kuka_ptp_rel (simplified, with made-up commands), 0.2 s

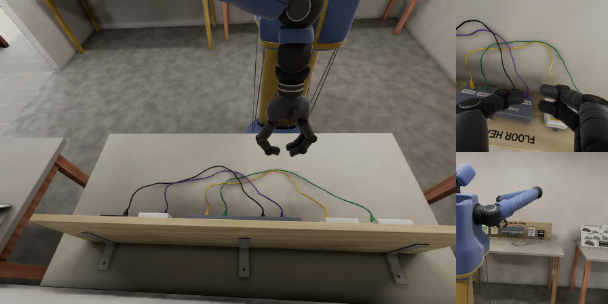R joints 110 32 -110 116 -69 -10 67, 771 -83 1058, 36 6 -93, -26 97 -3, 22, tips 0 -23 158, 15 21 160, -15 22 160. Torso joints 739. Camera 1126 -165 1570, -55 -13 -83, -14 99 -6

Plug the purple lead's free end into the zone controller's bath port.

PTP_REL {A1 1.31, A2 1.49, A3 0.74, A4 3.80, A5 -0.17, A6 -1.57, A7 2.57}
GRIP(22.7)
SET_torso({t1 -1.0})
